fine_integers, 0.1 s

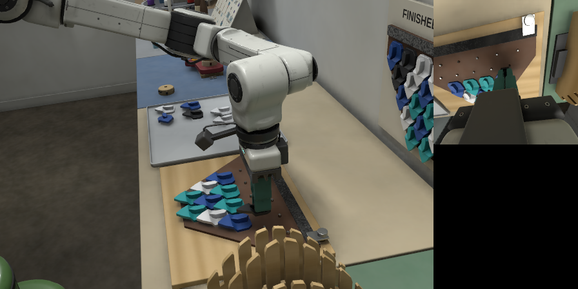R 772 -350 870, 0 0 -100, -2 -100 0, 6. Base. Camera 627 -957 1334, 11 87 -48, 98 -18 -10
77248,-35028,87049,31414,-255,-34,643,0,0,0

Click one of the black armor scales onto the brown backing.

77574,-36066,86681,31418,-116,-25,0,2,-1,-2
